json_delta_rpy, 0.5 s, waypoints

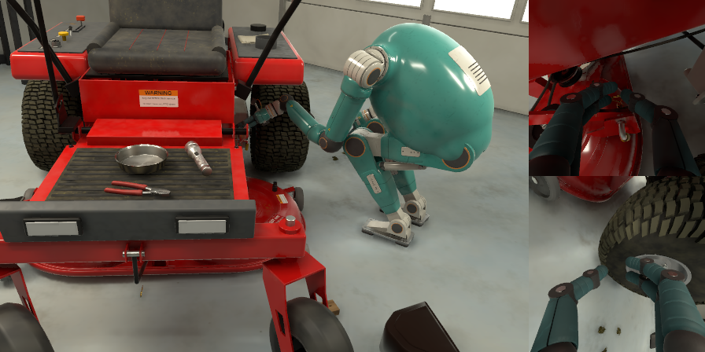R 400 -123 287, 74 36 -57, 64 -15 75, 25, tips 0 -22 145, 12 20 146, -12 20 146. L 689 238 333, 64 59 -50, 50 -81 -31, 8, tips 0 14 145, 12 -7 145, -12 -15 147. Base. Camera -445 1751 1086, 48 -74 -46, -82 -57 5

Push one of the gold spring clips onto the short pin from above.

{"right": {"grip": 0.20, "thumb": {"thumb_x": 0.0, "thumb_y": 0.6, "thumb_z": -0.1}, "index": {"index_x": 0.0, "index_y": 0.3, "index_z": 0.0}, "middle": {"middle_x": 0.0, "middle_y": -0.3, "middle_z": 0.0}}, "left": {"position": {"x": 0.1, "y": 0.1, "z": -0.1}, "rotation": {"roll": 0.0, "pitch": -0.1, "yaw": 0.0}, "grip": 0.12, "thumb": {"thumb_x": 0.0, "thumb_y": 3.0, "thumb_z": -1.0}, "index": {"index_x": 0.0, "index_y": -4.0, "index_z": 0.0}, "middle": {"middle_x": 0.0, "middle_y": -4.9, "middle_z": -0.1}}, "base": {"forward": 0.0, "left": 0.2, "turn_left": 0.0}}
